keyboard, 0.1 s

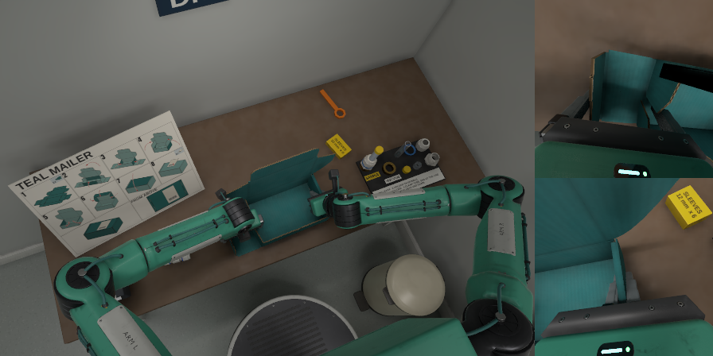R 239 1137 370, -22 83 51, 92 1 38, 9. L 8 1142 245, 7 100 1, 92 -7 39, 106. Base. Camera 1163, 7 94 34, 100 -8 0

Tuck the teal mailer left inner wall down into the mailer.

R> s1 x4 L> d7 f1 w3
